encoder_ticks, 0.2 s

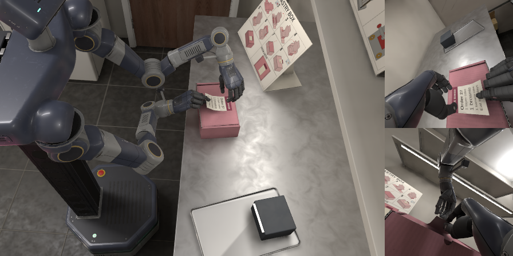R joints -23 41 -88 54 119 95 -61, 505 140 107, 95 3 -32, 32 -7 94, 0, tips 16 42 124, 17 52 125, 6 45 63, -10 43 56, -22 42 51. L joints 3 48 3 69 32 -101 -59, 583 144 134, -1 1 -100, -44 90 2, 33, tips 15 -23 124, 21 -71 125, 4 -71 125, -12 -72 121, -28 -74 109. Torso joints 639. Base. Camera 373 -672 1130, 5 55 -83, 100 -6 2
1786,2513,1046,2664,3398,3134,1357,0,16,42,124,17,52,125,6,45,63,-10,43,56,-22,42,51,2082,2591,2082,2833,2412,902,1378,33,15,-23,124,21,-71,125,4,-71,125,-12,-72,121,-28,-74,109,639,0,0,2048

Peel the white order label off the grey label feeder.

1781,2511,1049,2656,3399,3133,1362,0,20,55,119,20,34,117,6,44,63,-10,43,55,-21,42,51,2081,2584,2082,2838,2411,905,1380,34,15,-22,124,21,-71,125,4,-71,125,-12,-71,121,-28,-73,109,639,0,0,2048
